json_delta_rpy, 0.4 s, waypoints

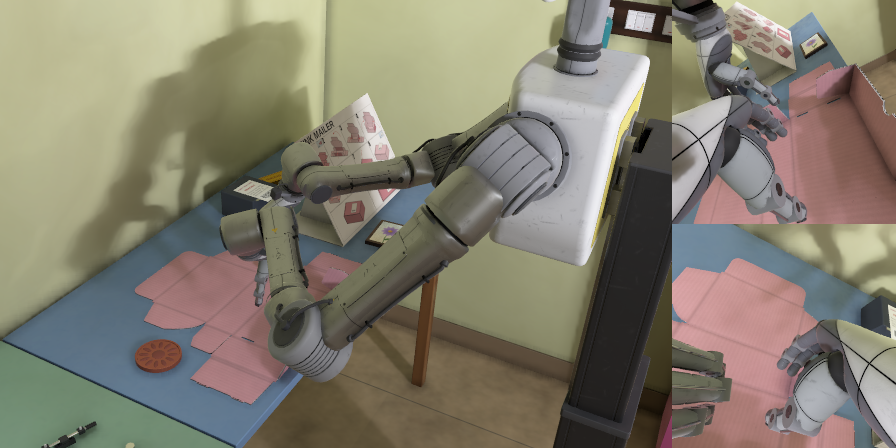R 642 -50 113, -29 16 -94, 93 -18 -32, 52, tips 13 17 134, 25 85 136, 6 85 135, -11 86 132. L 589 73 113, 2 -4 -100, -30 95 -4, 87, tips 10 -1 134, 25 -102 135, 6 -107 135, -11 -103 131. Base. Camera -142 1184 1051, 39 -77 -51, -88 -48 3

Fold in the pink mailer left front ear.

{"right": {"position": {"x": -13.9, "y": -4.5, "z": 8.0}, "rotation": {"roll": -2.3, "pitch": -4.3, "yaw": 17.1}, "grip": 0.82, "thumb": {"thumb_x": -3.2, "thumb_y": -18.0, "thumb_z": 0.1}, "index": {"index_x": 0.0, "index_y": 18.4, "index_z": 0.0}, "middle": {"middle_x": 0.0, "middle_y": 17.2, "middle_z": 0.0}, "ring": {"ring_x": 0.0, "ring_y": 17.4, "ring_z": -0.9}}, "left": {"position": {"x": -37.2, "y": 26.4, "z": 8.2}, "rotation": {"roll": -1.7, "pitch": -0.6, "yaw": 16.8}, "grip": 0.69, "thumb": {"thumb_x": 0.9, "thumb_y": -7.3, "thumb_z": -0.3}, "index": {"index_x": 0.0, "index_y": 8.0, "index_z": -0.2}, "middle": {"middle_x": -0.2, "middle_y": 11.3, "middle_z": -0.4}, "ring": {"ring_x": 0.0, "ring_y": 9.5, "ring_z": 0.0}}, "base": {"forward": -0.1, "left": 0.8, "turn_left": 0.0}}
